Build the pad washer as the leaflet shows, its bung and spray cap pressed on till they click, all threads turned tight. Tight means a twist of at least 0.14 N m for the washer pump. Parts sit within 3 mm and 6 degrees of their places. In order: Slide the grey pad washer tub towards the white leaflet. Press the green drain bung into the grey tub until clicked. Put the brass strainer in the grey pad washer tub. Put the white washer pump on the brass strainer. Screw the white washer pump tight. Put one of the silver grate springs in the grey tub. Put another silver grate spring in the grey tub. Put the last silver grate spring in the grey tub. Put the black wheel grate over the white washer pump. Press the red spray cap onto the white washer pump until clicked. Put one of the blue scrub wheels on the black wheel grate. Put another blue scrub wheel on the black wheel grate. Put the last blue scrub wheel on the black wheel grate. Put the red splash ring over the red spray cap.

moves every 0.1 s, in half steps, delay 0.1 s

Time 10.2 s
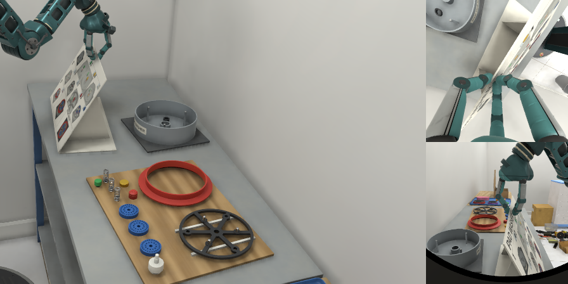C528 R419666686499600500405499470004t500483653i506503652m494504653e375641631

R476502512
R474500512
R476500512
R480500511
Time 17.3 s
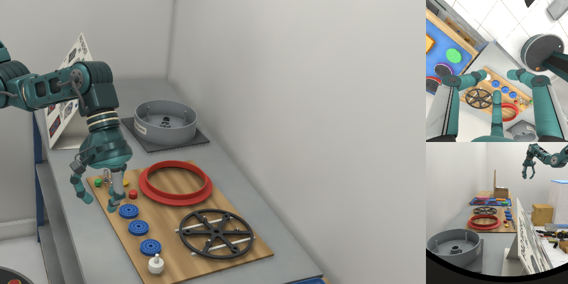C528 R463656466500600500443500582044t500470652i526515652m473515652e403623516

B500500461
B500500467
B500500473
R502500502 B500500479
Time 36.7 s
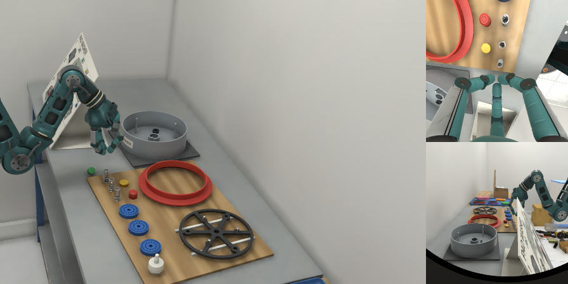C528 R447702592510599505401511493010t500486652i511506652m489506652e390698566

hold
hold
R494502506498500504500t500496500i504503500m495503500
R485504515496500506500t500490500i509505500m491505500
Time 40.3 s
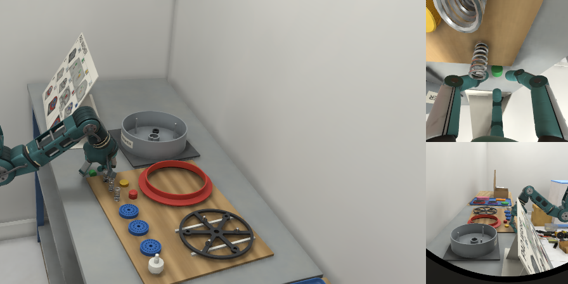C528 R436725601470585543405473486037t500473652i523513652m477513653e381702555

R500506500
R500500500
hold
Rt500502500i499499501m503499500
Rt500504500i494496501m504497500
R500498500t500504500i495497500
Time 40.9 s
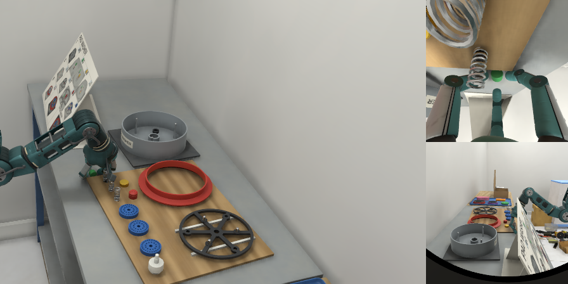C528 R436726601470585543405474486035t500474652i523513652m478513653e380702555

Rt500504500i495497500m505497500
Rt500504500i496498500m504497500
Rt500504500i497498500
Rt500501500i498499499m502499499
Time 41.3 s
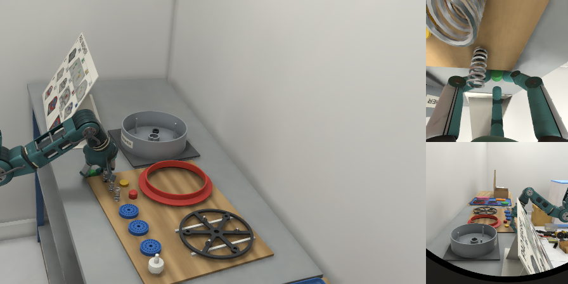C528 R436726601470585543405474486024t500479652i518510653m483510653e380702555

Rt500503498i494496496m505497497
Rt500506496i490494494m509495495
Rt500508496i489494494m509495495
Rt500508497i491495496
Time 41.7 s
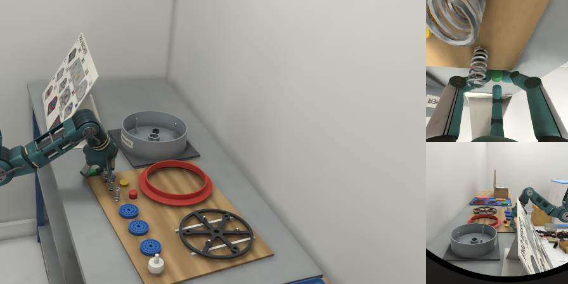C528 R436726601470585543405474486017t500480651i515509651m490506649e380702555

hold
hold
hold
R500498500
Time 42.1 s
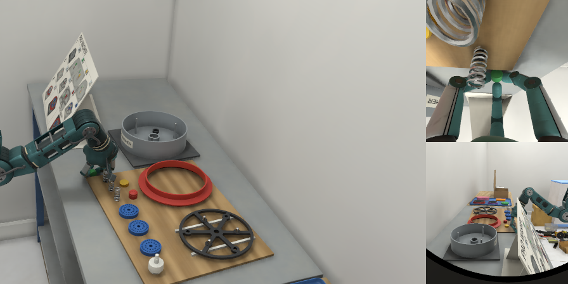C528 R436726601470585543405474486013t500480652i516509652m494504647e380702555

R500486500
R500472500
R500452500
R500436500
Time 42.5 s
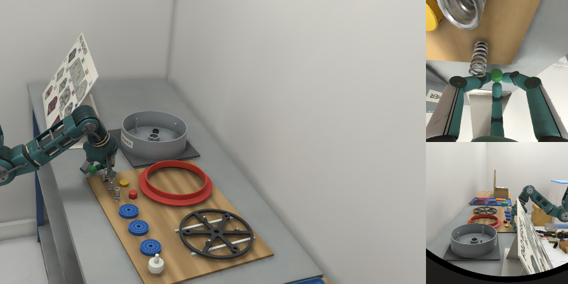C528 R436718601470585543404474486013t500480652i516509652m494504647e383701556

R496436504500506500500
R491448511500512500500
R485470519500522502500
R480490527500530502500
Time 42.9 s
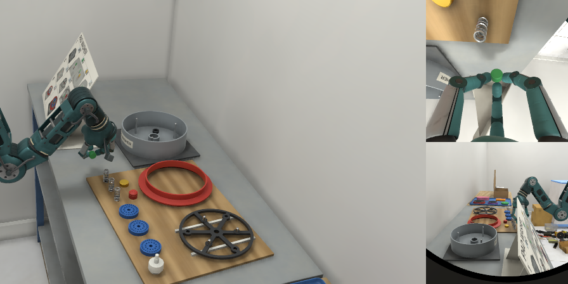C528 R434708603475585546404474496013t500480652i516509652m494504647e387700559

R476502531500534502500
R476508531502536500500
R480514527502532500500
R483516521500526500500
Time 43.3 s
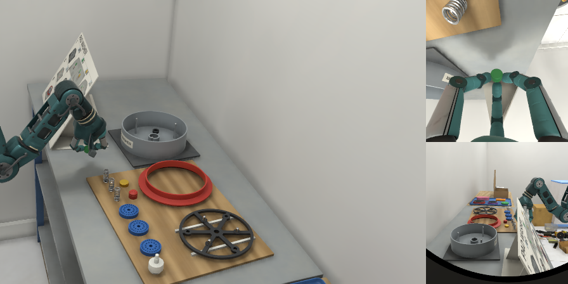C528 R430710610487585552406473520013t500480652i516509652m494504647e380702558

R489516517500518500500
R493516510500510500500
R496510504500506500500
hold
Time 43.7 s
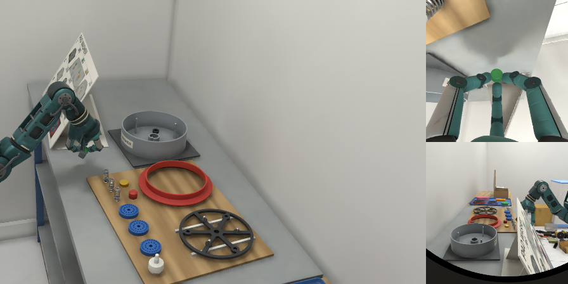C528 R428713612493585553408474530013t500480652i516509652m494504647e376702557

hold
hold
R500514502
R500530502
R498544500500498500500
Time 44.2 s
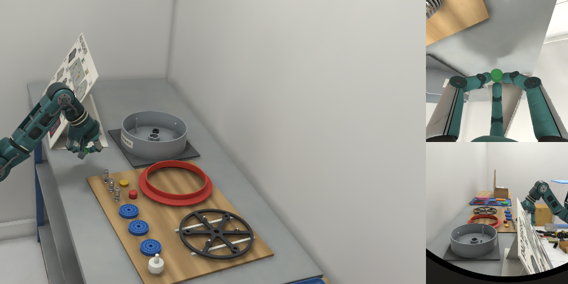C528 R428715612492585552408473530013t500480652i516509652m494504647e374703556

R498548500
R500540500
R500528500
R500514500
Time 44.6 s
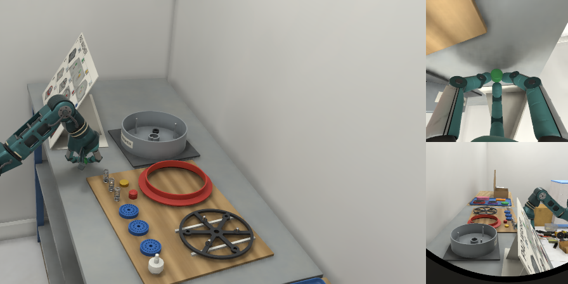C528 R428724612492585553408473529013t500480652i516509652m494504647e370703553

R500504500
hold
hold
Rt500504498i496497498
Rt500499500i499500500
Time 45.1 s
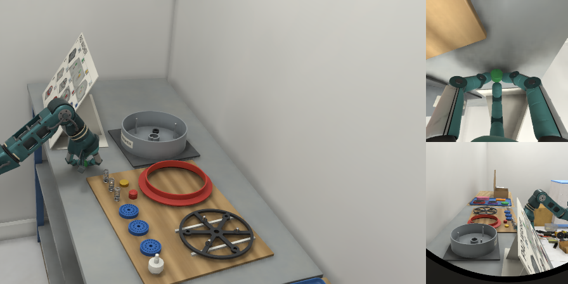C528 R428726613492585552408473529014t500480652i516509652m494504647e369703553

Ri501500500m499501500
Rt500499500i501501500m498501500
Rt500498500i502501500m497502501
Rt500497500i502501500
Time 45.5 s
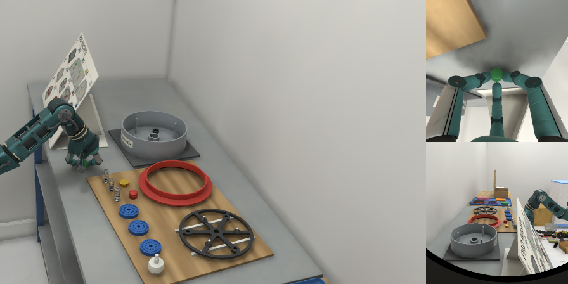C528 R428726613492585552408473529018t500478652i518510652m492504647e369703553

Rt500494500i505503500m490506503
Rt500496500i505503500m488507504
Rm488507504
hold
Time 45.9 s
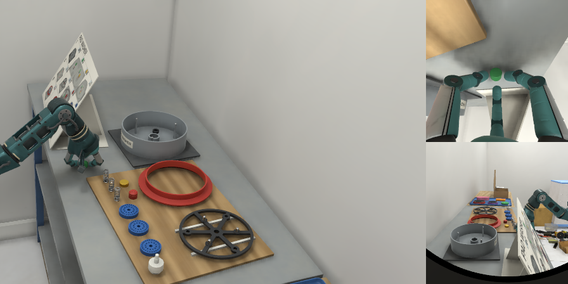C528 R428725613492585552408473529033t500473652i522513652m482511651e369703553

Rm496503501
hold
hold
R500498500
R500496500
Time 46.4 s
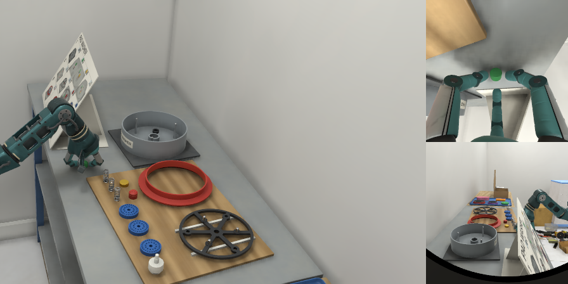C528 R428725612492585552408473529037t500473652i523513652m477513652e369703553

hold
R500492500
R500480500
R500464500
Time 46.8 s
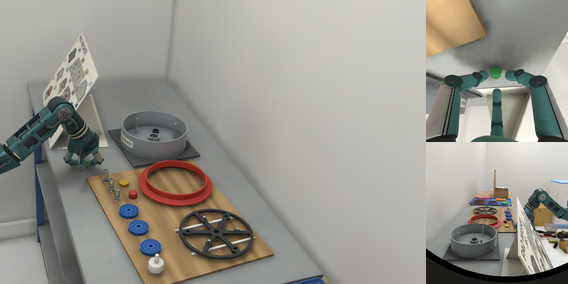C528 R428723612492585553408474529037t500473652i523513652m477513652e370703553

R502450500
R502444500500496500500
R502448500500488502500
R500458500500488502500
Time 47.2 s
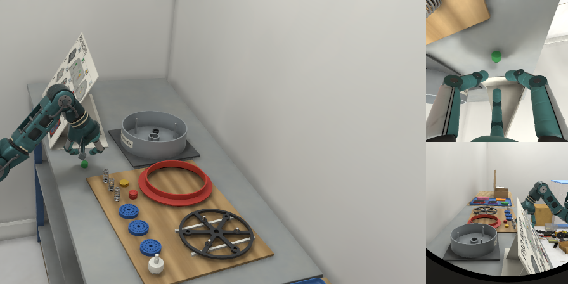C528 R428712612490585552407473525037t500473652i523513652m477513652e377702558

R500472500500498500500
R498486502500506500500
R498496502500510500500
R500500500500508500500
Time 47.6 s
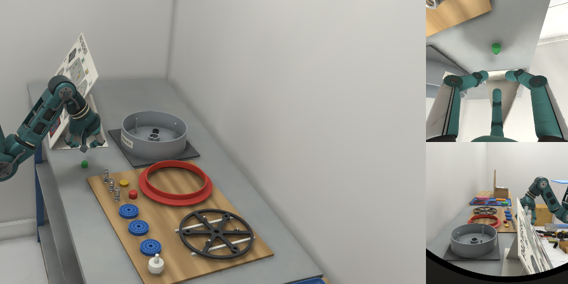C528 R428708613491585553408473528037t500473652i523513652m477513652e380702560

hold
hold
R502500500504500502500
R506496502508502502500
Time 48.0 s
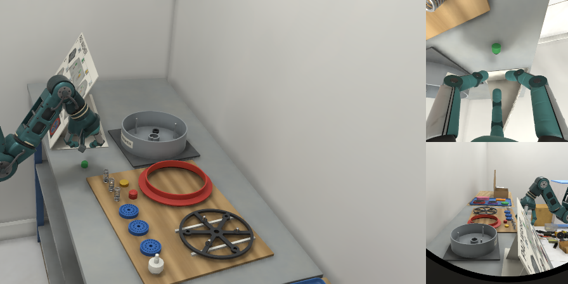C528 R428708613491584554408472528037t500473652i523513652m477513652e379702560

R508494504514502501500
R510494501520500503500
R508500496524502503500
R504508492526502502500
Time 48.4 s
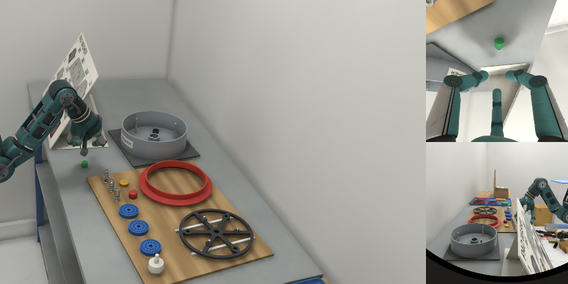C528 R430707613491576565409467526037t500473652i523513652m477513652e377702556

R497514488526502502500
R493518486522502503500
R491516488516502503500
R493514490512502501500
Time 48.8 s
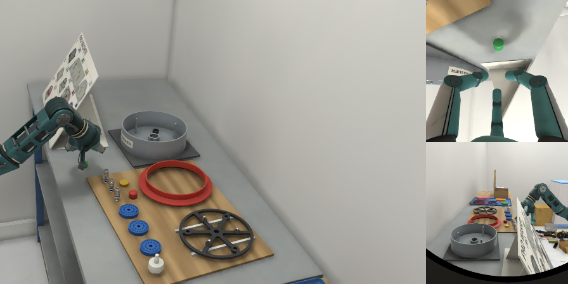C528 R429710611490564577410461521037t500473652i523513652m477513652e367703551

hold
hold
hold
R500518500500498500500
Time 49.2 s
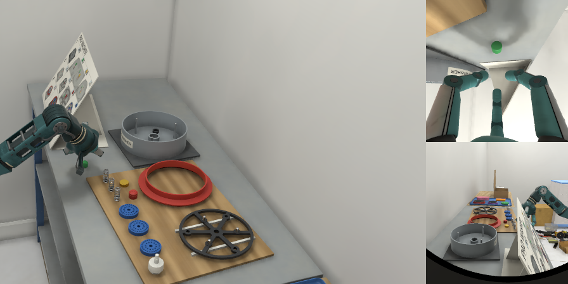C528 R428711610491561578410461520037t500473652i523513652m477513652e365703550

R500538500
R500554500
R500558500498500500500
R500550500
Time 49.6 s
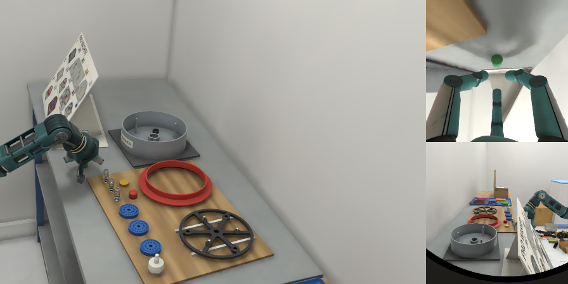C528 R428721610489562578410460519037t500473652i523513652m477513652e361703549

R500536500
R500520500
hold
R500502500500500500500t500499501m499500501
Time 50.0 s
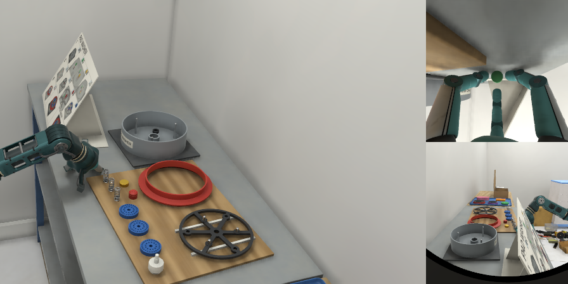C528 R429726610490562578410461519036t500474652i523513652m477513652e359703548

hold
Rt500501501i498499500m501499500
Rt500503501i496498500m504497500
R498502500t500504500
Rt500504500i496498500m504498500
Rt500504500i496498500m504497500
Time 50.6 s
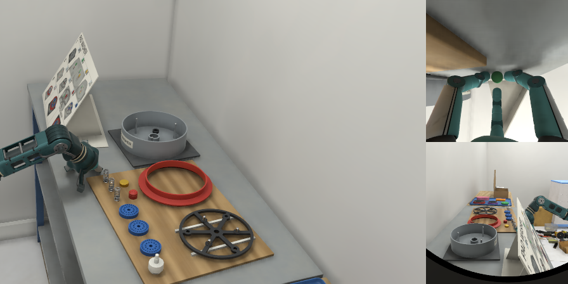C528 R428726610490562578410461519029t500478652i520511652m480512652e359703548

Rt500504500i496498500m504497500
Rt500501499i498499499m503498499
Rt500504498i494496497m505497497
Rt500507496i490494494m508495495
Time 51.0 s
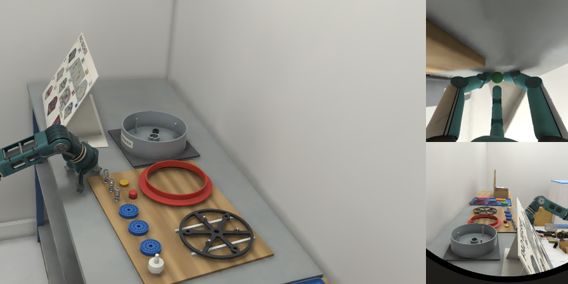C528 R428726610489562578410461519022t500480652i517510652m485509651e359703548

hold
Rt500508497i491495496m506497497
Rm503498499
hold
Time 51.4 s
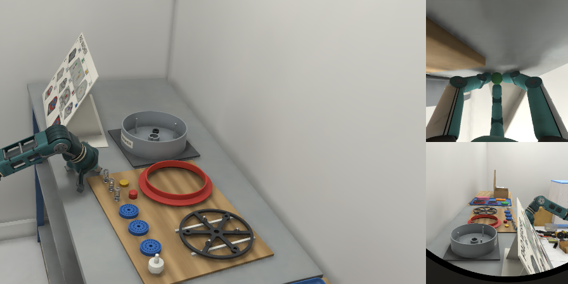C528 R428726610489562578410461519017t500481652i516509651m490506649e359703548

Ri491494496
R500498500
R500486500
R500470500
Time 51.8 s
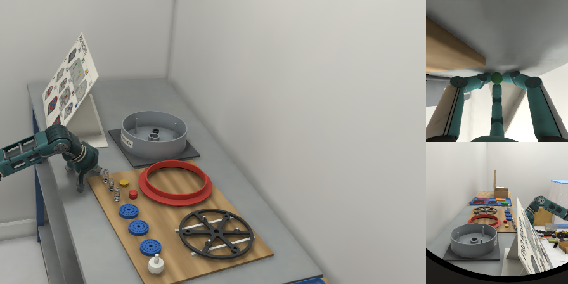C528 R428726610489562578410461519017t500481652i516509652m490506649e359703548

R500450500
R500434500498498500500
R506430500492496498500
R514438499484492495500
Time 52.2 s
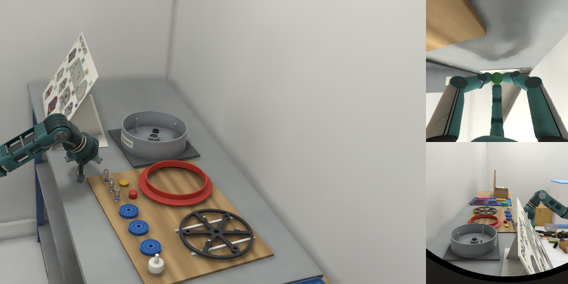C528 R428714610489563577410461519017t500481652i516509652m490506649e366703550

R526454498469486490500i492494496m503498498
R536470498455480483500i492494496m503498498
R540484498447478477500i492494496m503498498
R540490498442478475500i492493496
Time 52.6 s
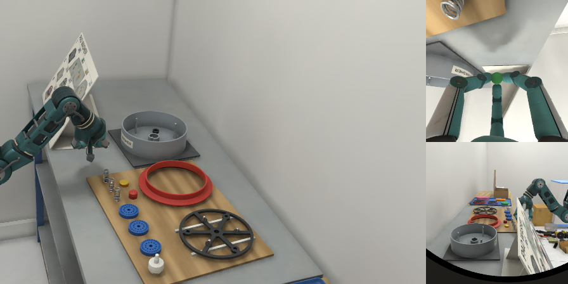C528 R436705609490585551404479516017t500481652i516509652m490506649e385701560

R540494498442480475500i492493496m502498499
R540500498442480473500i492493496m502498499
R540506498440480473500i492493496m502497499
R538508498440480473500i492493496m503497498
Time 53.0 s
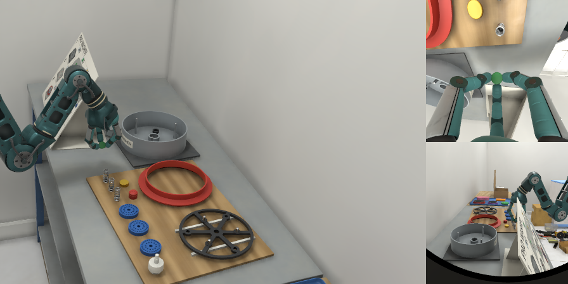C528 R444706607501599514400501506017t500481652i516509652m490506649e391696572

R536512498444480473500i492493496m503497498
R534516496448482473500i492493496m503497498
R530520496457484477500i492493496m502497498
R524522497467486482500i492493496m502497498
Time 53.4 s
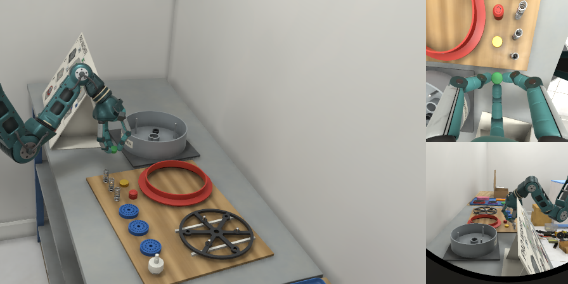C528 R452708605521594475403519488017t500481652i516509652m490506649e388696577

R518522497477490487500i493493496m502497498
R510520499485492491500i493492496m502497499
R504514500494496494500i493492496m502497499
Ri493492496m502497499
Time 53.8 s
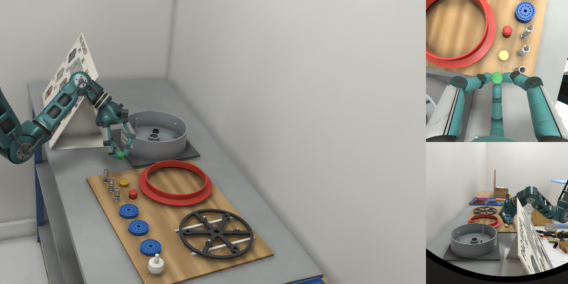C528 R456712605532587462406524477017t500481652i516509652m490506649e386697576

Ri493492496m502497498
Ri493492496m502497498
R500502500i493492496m502497498
R500514500i493492496m502497498
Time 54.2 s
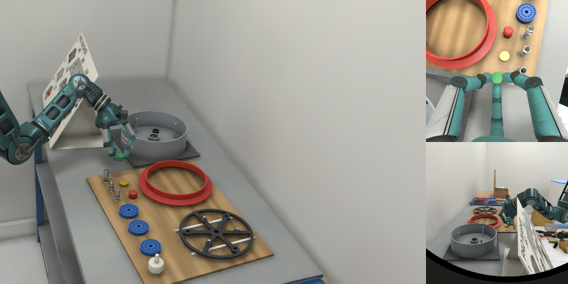C528 R456713605532587462406525477017t500481652i516509652m490506649e386697576

R502528498t500508497i493492496m502497499
R502542498i493492496m502497499
R500548500i493492496m502497499
R500540500i493492496m502497498
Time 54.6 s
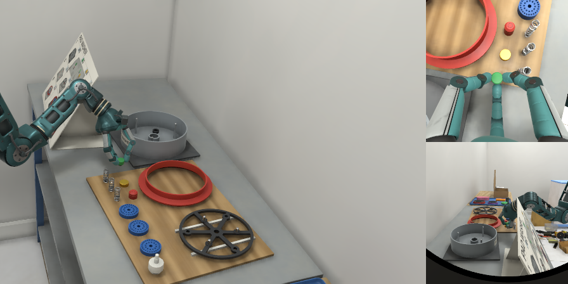C528 R456720604532587462406525477017t500481652i516509652m490506649e384698573

R500526500i493492496m502497498
R500514500i493492496m502497498
Ri493492496m502497498
Rt500509496i493492496m502497499
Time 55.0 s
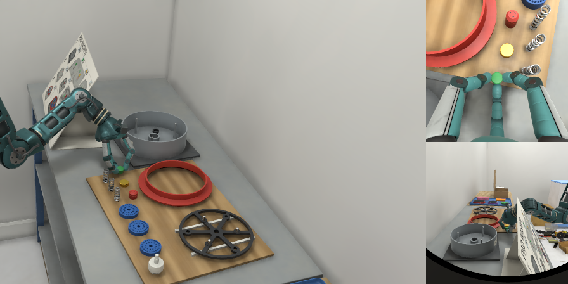C528 R456725605532587462406525477017t500481652i516509652m490506649e383699572

Ri493492496m502497499
Rt500507497i495494497m501498499
Rt500502499i498498499m501499499
Rt500499500i501500500m499500500
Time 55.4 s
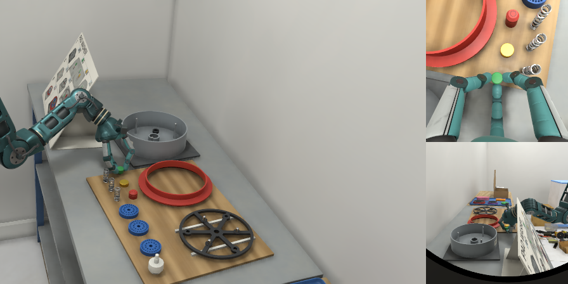C528 R456725605532587462406525477017t500481652i517510652m490506649e383699572

Rt500498500m499501500
Rt500498500i501501500m498501500
Rt500498500i502501500m497502500
Rt500495500i505503500m493504501
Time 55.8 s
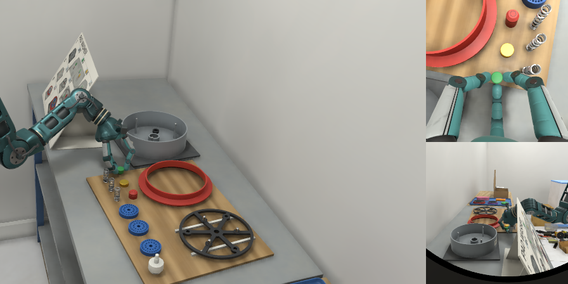C528 R456725605532587462406525477021t500478652i518511652m488507649e383699572

Rm492505502
Rm492505502
Rm494503502
hold
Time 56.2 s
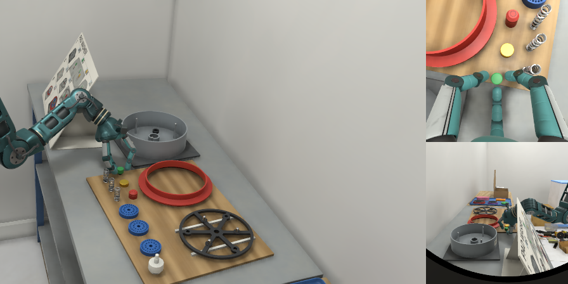C528 R456725605532587462406525477034t500474652i523513652m480512651e383699572

Rm498501501
hold
R500498500
R500496500
R500496500
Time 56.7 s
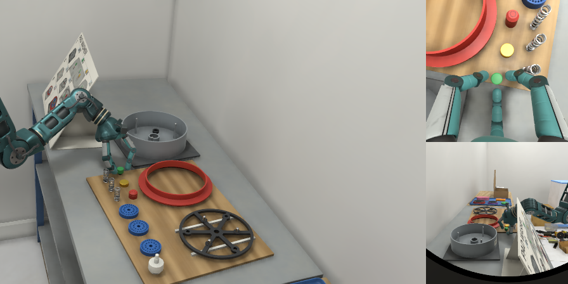C528 R456725605532587462406525477036t500473652i523513652m478513652e383699572

R500496500m499501500
R500484500
R500470500
R500454500
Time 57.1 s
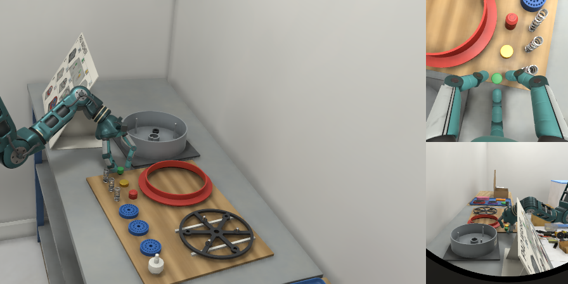C528 R456721605532587462406525477037t500473652i523513652m477513652e384698573

R500440500
R500434500502502496500
R500442500502502494500
R500468500500500500500
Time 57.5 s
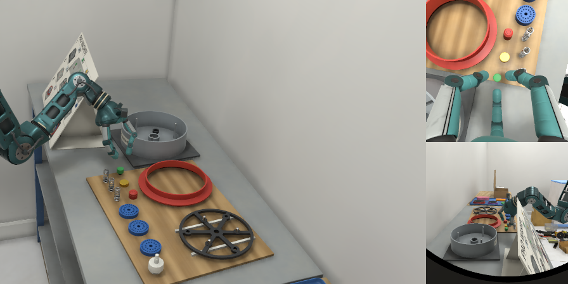C528 R456708605534586463406528478037t500473652i523513652m477514652e386697577

R500496500496500506500
hold
hold
hold
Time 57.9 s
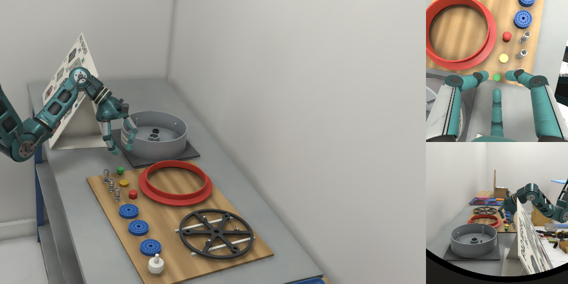C528 R456707605532587462406525478037t500473652i523513652m476514652e387696578

R506498502504500502500t500502500i498499500m501499500
R512494503508500504500i498499499m502499499
R516490503514502507500t500505499i494496498m506496498
R514490503521504511500t500499500i501500500m499500500
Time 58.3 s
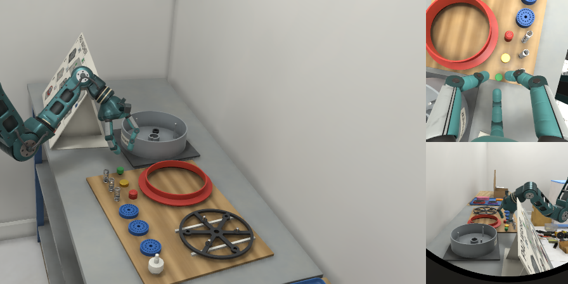C528 R458706605529590467405523480032t500476652i521512651m479512651e390695579

R502492492525504515500t500502499i497498499m502499499
R485496481527504518500t500499501i502501502m499501502
R479504475527504520500t500502500i499499500m501499500
R481512477525504521500t500504499i495497499m505497499
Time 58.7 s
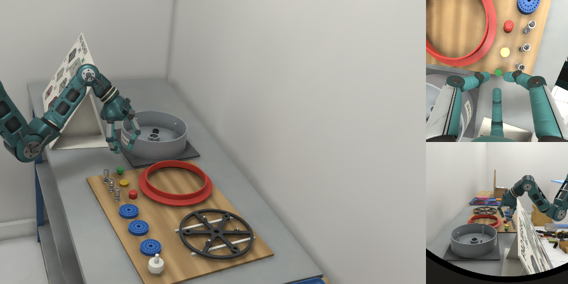C528 R456706603516598485402514487031t500476652i520512652m479512652e393695575

R497518488521502521500t500499500i501500500m500500501
R512520501517502519500i502501501m499501501
R516516505513502513500
R514512505508502508500
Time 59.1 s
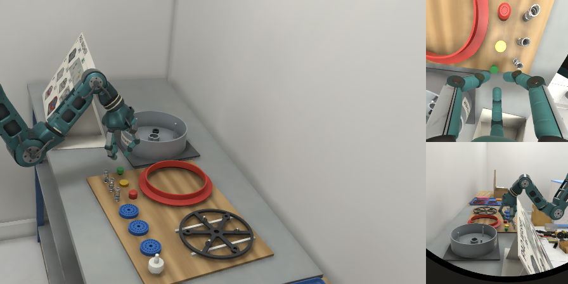C528 R457710602502600499401502489031t500476652i520512652m480512652e397695572

R508506504504502504500
hold
R500500500
hold
R500504500
